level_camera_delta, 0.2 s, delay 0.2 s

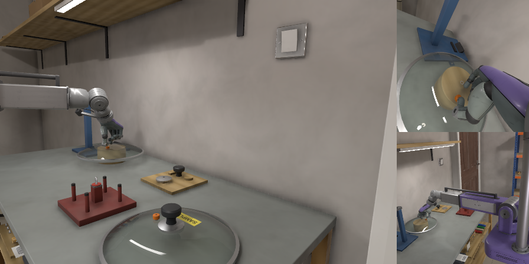R -375 233 1053, 0 100 0, 11 0 99, 10, tips 17 27 104, 17 69 106, 6 36 86, -8 32 78, -18 33 70. Base. Camera 309, 0 15 99, 100 -2 0

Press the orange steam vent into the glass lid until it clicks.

R499507511t500499501i500500500m499500500r500500500l500500501
